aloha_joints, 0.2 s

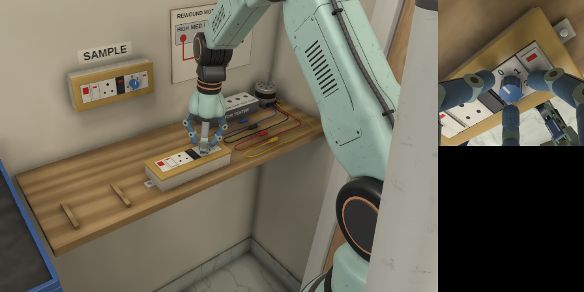R joints 24 33 96 10 45 142, 469 -200 915, 2 7 -100, -99 -12 -2, 35, tips 0 -26 146, 22 13 146, -22 13 146. Torso joints 278. Base. Camera -56 456 1470, 49 -67 -56, -79 -61 5
[0.426, 0.568, 1.679, 0.176, 0.794, 2.472, 0.25, 0.000, -0.026, 0.146, 0.022, 0.013, 0.146, -0.022, 0.013, 0.146, 0.278, 0.000, 0.000, 0.000]

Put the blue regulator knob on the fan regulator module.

[0.427, 0.551, 1.677, 0.173, 0.813, 2.475, 0.25, 0.000, -0.026, 0.146, 0.022, 0.013, 0.146, -0.023, 0.013, 0.146, 0.278, 0.000, 0.000, 0.000]
